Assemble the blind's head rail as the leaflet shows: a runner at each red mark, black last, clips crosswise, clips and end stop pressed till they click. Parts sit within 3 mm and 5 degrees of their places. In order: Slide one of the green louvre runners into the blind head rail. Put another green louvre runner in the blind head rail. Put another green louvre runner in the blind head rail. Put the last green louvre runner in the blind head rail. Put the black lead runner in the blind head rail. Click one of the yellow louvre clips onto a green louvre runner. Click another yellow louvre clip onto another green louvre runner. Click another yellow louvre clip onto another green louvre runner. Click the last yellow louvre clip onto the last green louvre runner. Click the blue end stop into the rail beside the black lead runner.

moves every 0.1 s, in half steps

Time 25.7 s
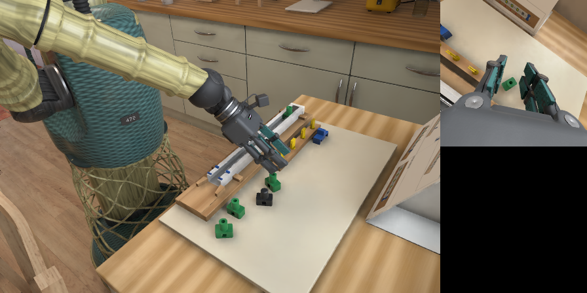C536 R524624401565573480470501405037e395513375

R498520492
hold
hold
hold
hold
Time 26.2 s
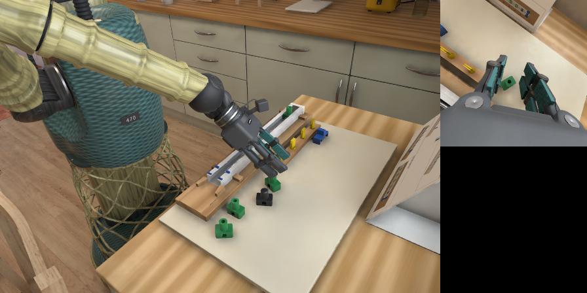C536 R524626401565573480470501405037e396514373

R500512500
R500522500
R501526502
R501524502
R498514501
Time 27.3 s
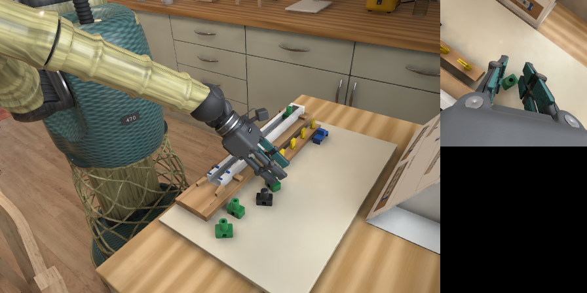C536 R524631401565573480470501405023e398519370

hold
R501498502
R500488500
R496474500500498500495
R481454498500494500500
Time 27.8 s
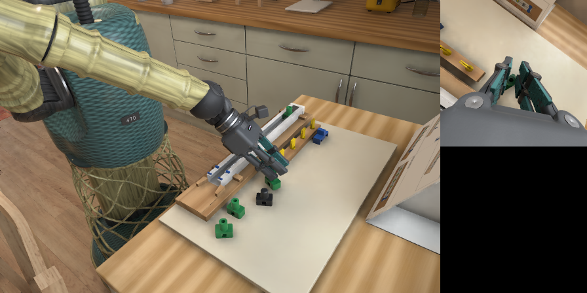C536 R524629401565573480470501405017e397517372

R463440496500490500500
R436448491500482500500e407454513
R413464486501476502500e388464507
R401476483501474502500e380472504
R401484483500472500500e387468518
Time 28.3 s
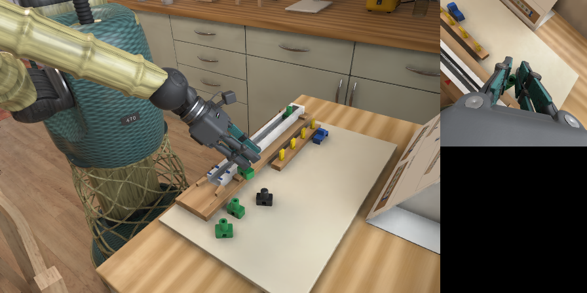C536 R505617398568573492487501401017e370507374

R413490488500474500500e409464532
R422498490501478502500e435454551
R436512491501482502500e455468537
R453532494499486503500e462518480
R469546495499492503500
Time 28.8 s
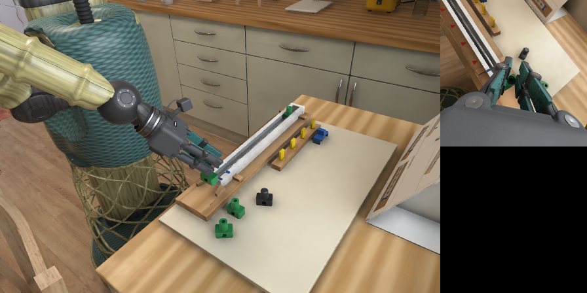C536 R485618396568573505507500400017e351503378

R485542496
R496524500500498500500
R501510502
hold
hold
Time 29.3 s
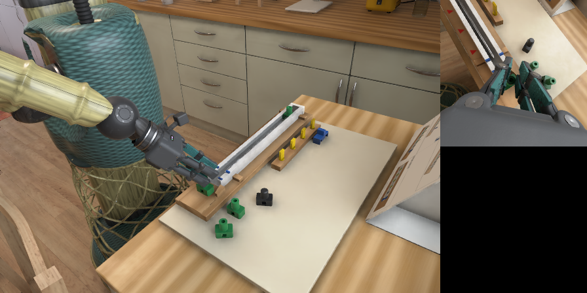C536 R483624395568573507509501400017e349510370

hold
R504502505
R508508507500502500500
R510506511
R511502515502500499500
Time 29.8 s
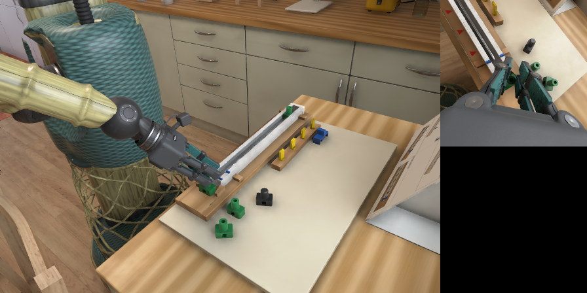C536 R484625396568573506508501400017e350513367

R513500518
R514500515
R511500515
R510500513
hold
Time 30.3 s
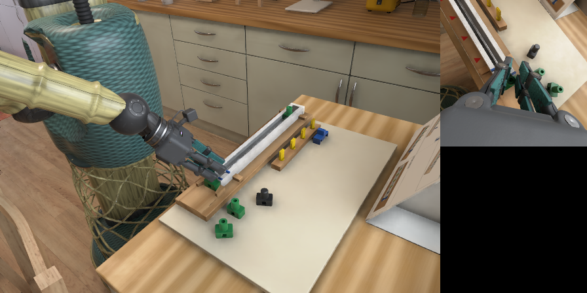C536 R487625400568573507508501400017e354515365

hold
R501500502
hold
R501500502500500500490
R507500510
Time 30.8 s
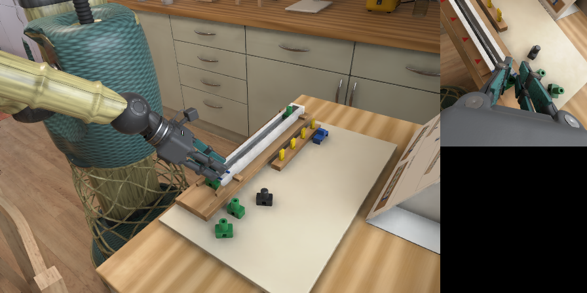C536 R488625401568573507508501400017e354515365

R516500519
R524500526
R529500533
R530500535
R531500536500500500500
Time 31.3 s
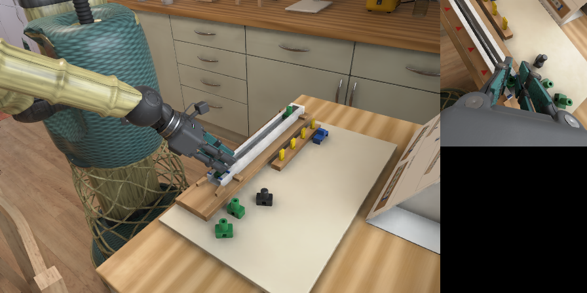C536 R494625408568573507508501400017e363517364

R538500546
R544500555
R550500558
R551500560
R552498562
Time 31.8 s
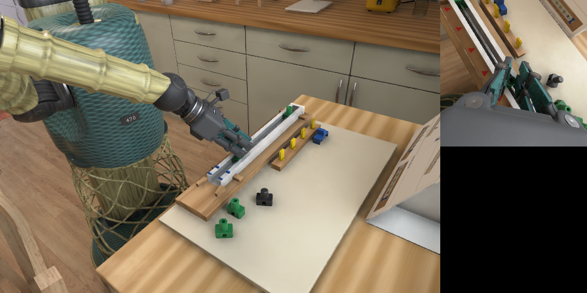C536 R506625423567574506508501400017e381518365

R552500562
R551500560
R549498561
R551500560
R551500560
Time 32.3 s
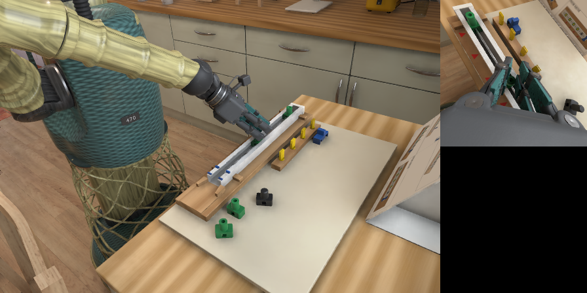C536 R521625439567574506508501400017e402519372

R549500561
R549500561
R545500552
R537500545
R526498532
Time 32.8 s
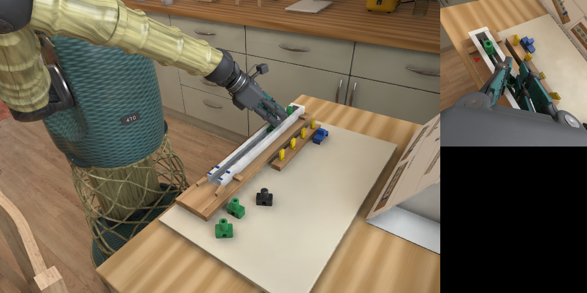C536 R533625455567574506508501400017e419520381

R517498521
R507498510
hold
hold
R500500500500500500520
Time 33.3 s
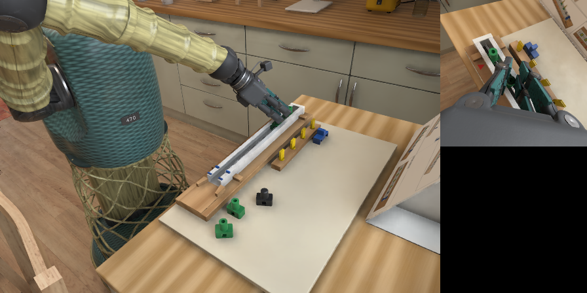C536 R535625457568573507508501400017e422520383

hold
hold
hold
R500498500
R499488498
